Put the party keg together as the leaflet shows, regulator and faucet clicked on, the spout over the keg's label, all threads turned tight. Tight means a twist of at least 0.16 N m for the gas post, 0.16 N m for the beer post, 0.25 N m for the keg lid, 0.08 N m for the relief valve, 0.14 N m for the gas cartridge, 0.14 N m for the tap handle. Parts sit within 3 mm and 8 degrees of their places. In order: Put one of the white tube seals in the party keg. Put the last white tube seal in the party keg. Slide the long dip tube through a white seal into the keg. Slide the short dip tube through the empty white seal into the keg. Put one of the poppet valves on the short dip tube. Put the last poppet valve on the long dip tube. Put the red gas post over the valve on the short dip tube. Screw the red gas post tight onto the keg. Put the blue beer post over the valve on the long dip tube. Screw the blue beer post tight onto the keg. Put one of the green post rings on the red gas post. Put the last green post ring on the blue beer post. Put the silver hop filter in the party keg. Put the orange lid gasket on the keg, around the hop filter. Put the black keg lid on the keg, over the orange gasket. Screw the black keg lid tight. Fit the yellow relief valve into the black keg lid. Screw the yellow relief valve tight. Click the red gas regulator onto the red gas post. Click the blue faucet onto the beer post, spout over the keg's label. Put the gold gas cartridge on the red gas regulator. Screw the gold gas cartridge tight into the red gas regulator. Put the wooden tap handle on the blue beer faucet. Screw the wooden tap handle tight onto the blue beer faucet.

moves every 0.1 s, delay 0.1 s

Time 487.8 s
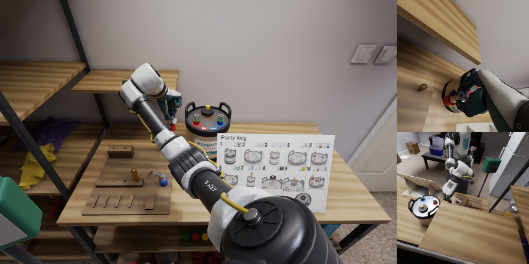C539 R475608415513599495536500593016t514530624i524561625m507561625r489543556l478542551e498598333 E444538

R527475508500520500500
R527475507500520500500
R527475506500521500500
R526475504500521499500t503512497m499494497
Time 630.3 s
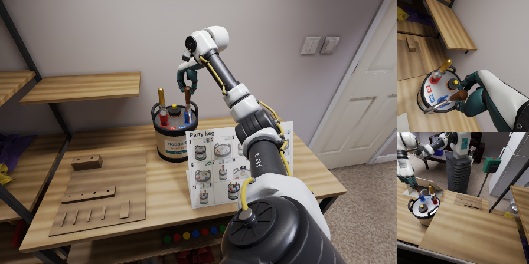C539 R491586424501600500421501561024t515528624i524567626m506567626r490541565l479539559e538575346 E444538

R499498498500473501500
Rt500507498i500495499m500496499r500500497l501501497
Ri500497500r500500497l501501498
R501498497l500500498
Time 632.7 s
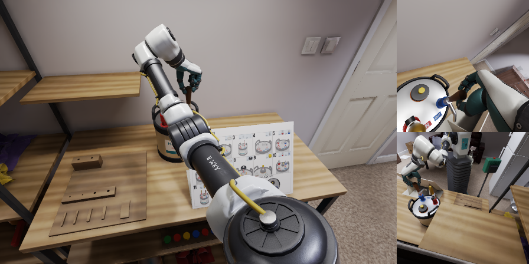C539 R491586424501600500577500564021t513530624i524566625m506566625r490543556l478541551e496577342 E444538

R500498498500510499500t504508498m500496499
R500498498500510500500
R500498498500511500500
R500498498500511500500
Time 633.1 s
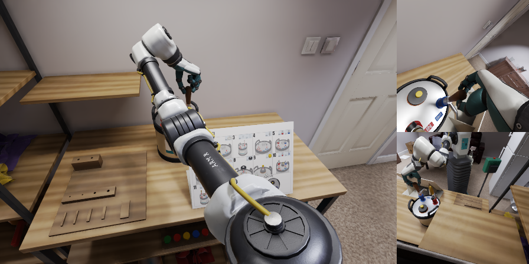C539 R491586424501600499585499553021t513530624i524566625m506565625r490543556l478541551e493573342 E444538

R500498498500511500500
R500498498500511500500
R500498498500509500500t506508499i499494499
R500498498500506500500
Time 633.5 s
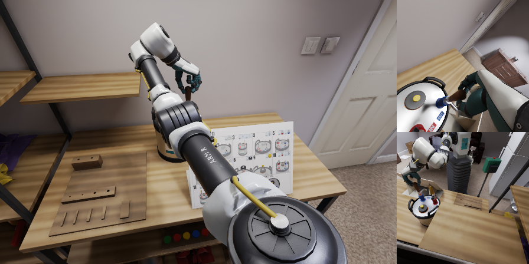C539 R491586424501600499592499540021t513530624i524566625m506564625r490543556l478541551e490567342 E444538

R501498498
Rt503506498i499496499m500498499
Rt502507498
Rt502508498i499495499m500497499
Rt502509498
R501498498500497500500t501506498i499496499m500498499
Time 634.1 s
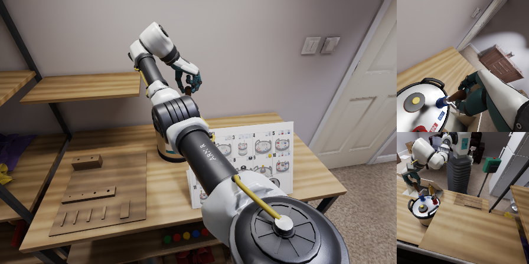C539 R491586424501600499594499535021t516529624i524566626m506565625r490543556l478541551e489564342 E444538

R501498498500487500500t500502500i500499500m500499500
R501498497500477501500t500498500i500501500m500501500
R501498497500470501500t500497500i500504500m500504500
R501498498500463501500t500496500m500504500
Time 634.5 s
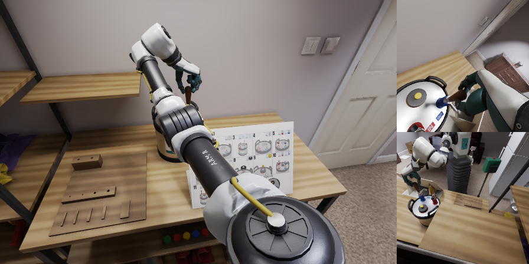C539 R491586424501600499585500553023t516528624i524567626m506566625r490543556l478541551e492571342 E444538

R501498498500455501500
R501498498500448501500t500498500r500498503l500499503
R501497498500446501500t499499500r500497504
R501497498500445501500t499499500r500498506l501498506
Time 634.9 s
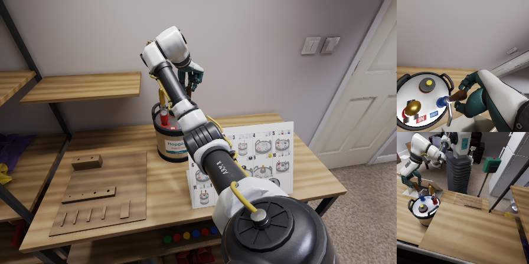C539 R491586424501600499540501592030t516525624i524570626m506569625r490542558l478541552e507584343 E444538

R501497498499446501500m501501500
R500497498499446501500l500500503
R500497499499446502500r500500502l500500502
R500497499499447502500r500500502
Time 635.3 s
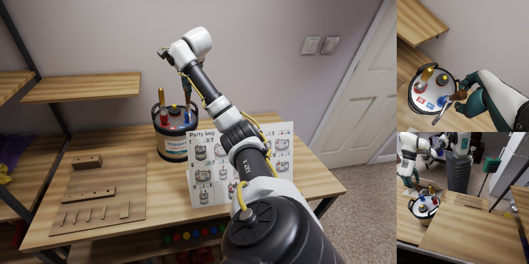C539 R491586424502600498461502592031t515524624i524570626m507570625r490541563l478540557e535581345 E444538

R501497500499450502500r500500502
R501497500500453502500t500510500i500494500m500489500r500500503l501500502
R501498500500457502500r500500502
R500498499500461501500t500505500i500494500m500498500
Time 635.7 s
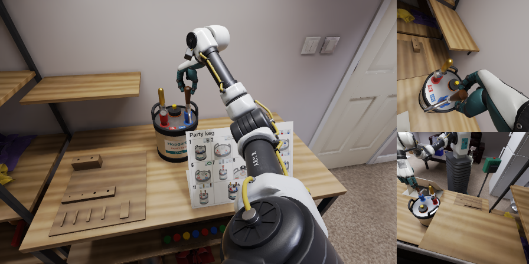C539 R491586424501600499418502557024t515528625i524568626m507567626r490540565l479539559e537575346 E444538

R499498498499471501500i499497499m500498498
R499498496500484500500t500506498i499496499m500497498r500500498l500500498
Rt500509497m500495498r500500497
Rt500508497m500497499l501500497
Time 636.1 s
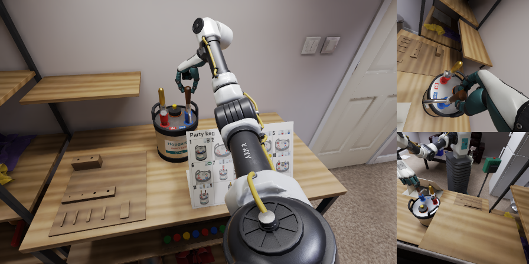C539 R491586424501600498404501527022t516528625i524565626m507565625r490540565l479539559e525568349 E444538

Rt500508498i500496499m500496499r500500497l501500497
R501498497500505500500r500500497
R501498498500517500500l500500498
R501498497500530500500r500500497l500500498
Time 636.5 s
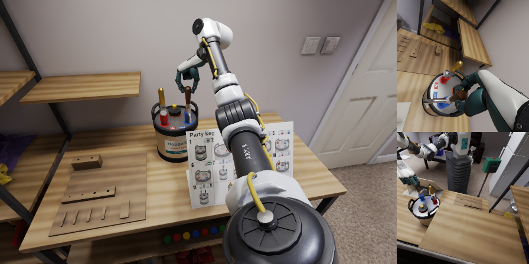C539 R491586424501600498406501535021t515529624i524565626m507565625r490540561l479539555e528570348 E444538

R501498497500537500500
R500498496500542500500
R500498497500547500500t503509498m499494498r500501498l500501498
R500498497501550500500t504507498
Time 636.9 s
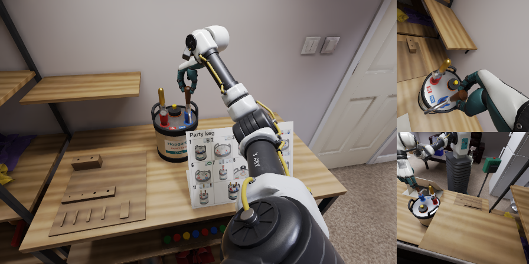C539 R491586424500600498438502578021t513530624i524565626m507566626r490540559l479540554e540577345 E444538

R500498498501552500500
R499498498500554500500t504508498i498495499r499501499l500501499
R499498498500556500500t503507499
R499498498500555499500t503509498i498494498r499501499
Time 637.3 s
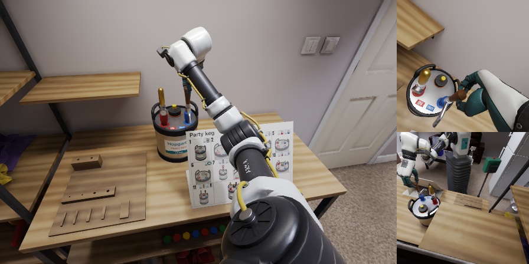C539 R491586424499600499494501600020t514529624i524566626m506564625r490541557l478541552e531583344 E444538

R498498497500545499500t505511498i499493498m500497499r500501499
R500498498500487500500
R501498499r500501499l500500499
hold
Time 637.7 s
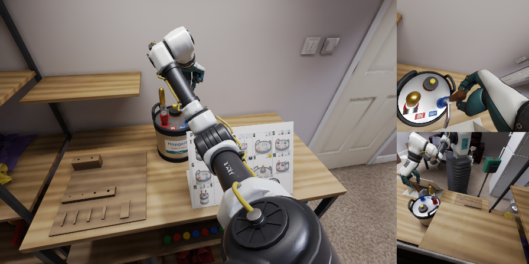C539 R493586425499600500524501597020t514529625i524565626m506563625r490542557l478541552e514585344 E444538

hold
Rt499511497i499492498m500499500
R497498498500500500500t499507498i499495499
Rt500502500i500499500
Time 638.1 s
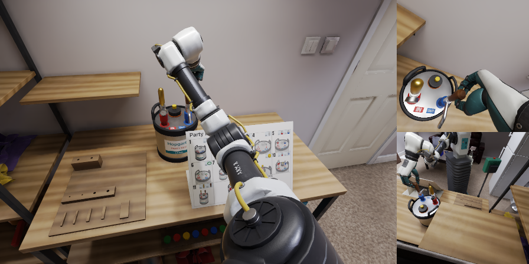C539 R492586424499600499510501599020t517529625i524566626m506562625r490543556l478541551e522585344 E444538

Rt501498500i500502500m500501500
Rt501496500i500504500m500504500
Rt501495500i500505500m500506500r500499501l500500501
Rt499496500i500503500m500507500r500497503l500500503
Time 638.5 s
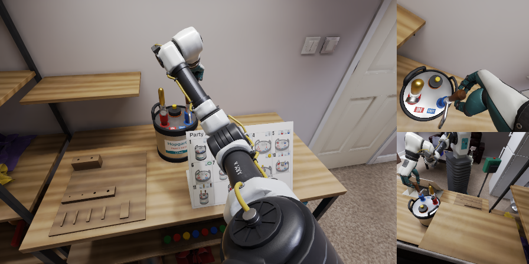C539 R492586424499600499510501599026t518526625i524569626m506565625r490543556l478541551e522585344 E444538

Rt498498500i500500499m500504500r500498506l500499503
R501498499r500500505l501498506
R501498499r500500503l501499503
R499498499t499500500r500500502l500500503
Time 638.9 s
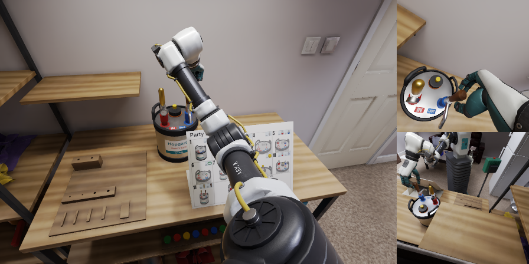C539 R492586424499600499510501599031t516524625i524570625m506570625r490541562l478540556e522585344 E444538

R497498498r500500502l500500502
Rr500500502
Rr500500502
Rr500500502l501500501
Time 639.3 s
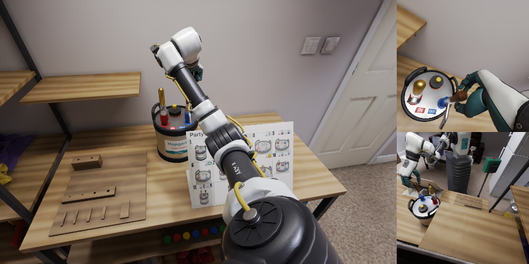C539 R491586424499600499510501599031t515523625i524570625m506570625r490541564l478540558e521586344 E444538

hold
Rr500500501
hold
R500498499
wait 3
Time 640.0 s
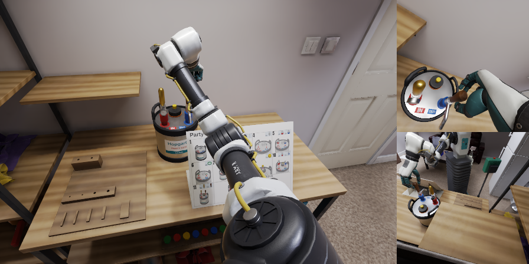C539 R491586425499600499510501599031t515523625i524570625m506570625r490541566l479540559e521585344 E444538

Rt500506499i500496500m500495500
hold
Rt500506500m500495500
Rt500499500i500496500m500495500
Ri500496500m501500500
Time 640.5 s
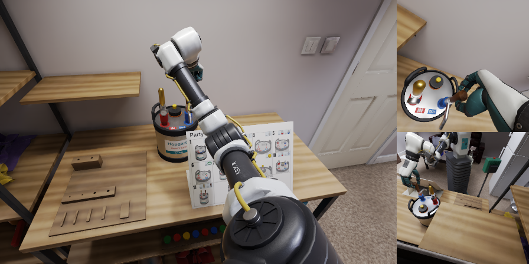C539 R491586425499600499510501599024t515527624i524566625m506566625r490541566l479540559e521585344 E444538

hold
Rt500508499i500499500m500497499
Rt501516496i499496498m499492497r500500497l500500498
R500498498500502500500t501514497
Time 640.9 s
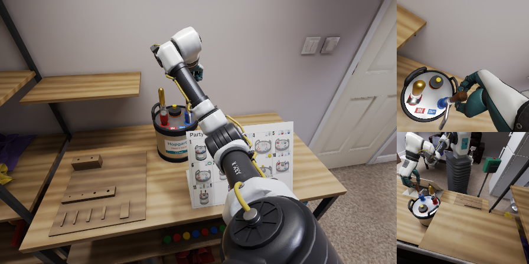C539 R491586425499600499510501599023t515526624i524564625m507566626r490541566l479540559e521585344 E444538

R501498499500509500500t501514496i499494498m500492497r500500497l501500497
R501498499500516500500t501514496r500500497
R500498499500521500500t501516495m500491496l501501498
R500498498500521499500t503518494i499494498m499490496r500500497l500500498
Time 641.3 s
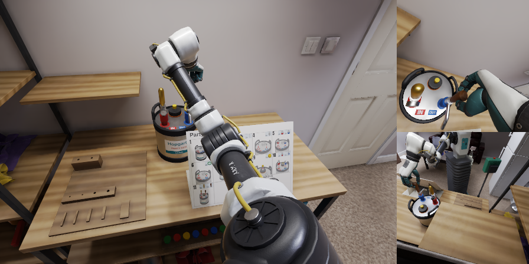C539 R491586425498600499520501598020t514529624i524563624m507565625r490541562l479540556e517586344 E444538

R501498498500521499500t504520494i499493498m499488496r500500497l500500498
R501498498500521499500t506520494l500500498
R501497498500522500500m500488495r500501497l500501498
R500497498500520500500l500501498
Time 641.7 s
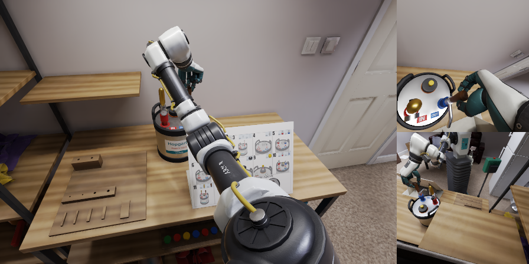C539 R491586425499600499546501589019t512529624i524562624m506565626r490540559l479540554e507584343 E444538

R501497498500515500500
R500497498500510499500t508520494i498494498m499488495r500501499l500501499
R501497497500508500500
R501497497500507500500
